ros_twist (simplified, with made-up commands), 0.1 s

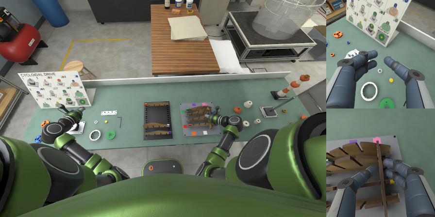R 470 -385 85, 66 -9 -74, -5 -100 8, 11, tips 0 -14 145, 12 14 146, -12 13 147. L 458 505 256, 63 44 -64, 57 -82 0, 13, tips 0 15 145, 12 -14 146, -12 -14 146. Base. Camera 96 -4 921, 46 -3 -88, -6 -100 0

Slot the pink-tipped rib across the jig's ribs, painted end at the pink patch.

right_twist: {linear: {x: 0.004, y: 0.001, z: 0.029}, angular: {x: 0.00, y: 0.00, z: 0.00}}
right_gripper: {position: 0.012}
right_thumb: {thumb_x: 0.000, thumb_y: 0.000, thumb_z: 0.000}
right_index: {index_x: 0.000, index_y: 0.000, index_z: 0.000}
right_middle: {middle_x: 0.000, middle_y: 0.000, middle_z: 0.000}
left_twist: {linear: {x: 0.000, y: 0.000, z: 0.000}, angular: {x: 0.00, y: 0.00, z: 0.00}}
left_gripper: {position: 0.013}
left_thumb: {thumb_x: 0.000, thumb_y: 0.000, thumb_z: 0.000}
left_index: {index_x: 0.000, index_y: 0.000, index_z: 0.000}
left_middle: {middle_x: 0.000, middle_y: 0.000, middle_z: 0.000}
cmd_vel: {linear: {x: 0.000, y: 0.000}, angular: {z: 0.00}}
